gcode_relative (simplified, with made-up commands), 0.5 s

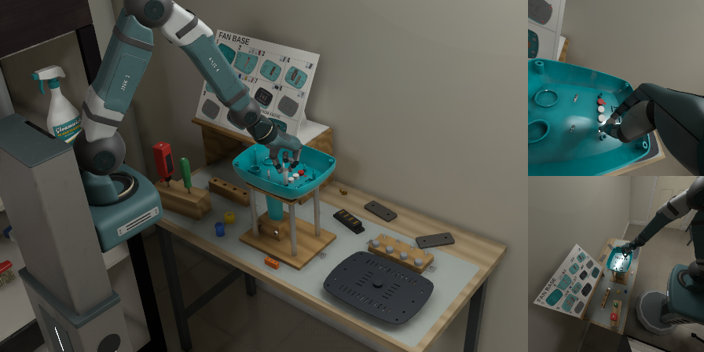R 501 -139 283, 1 15 -99, 85 -52 -7, 4, tips 16 34 124, 15 61 125, 7 45 63. Base. Camera -513 -1163 1194, 57 62 -54, 70 -71 -7

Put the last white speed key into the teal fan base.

G91 G1 X0.2 Y0.2 Z-9.6 A-0.3 B0.1 C0.5 S0.0
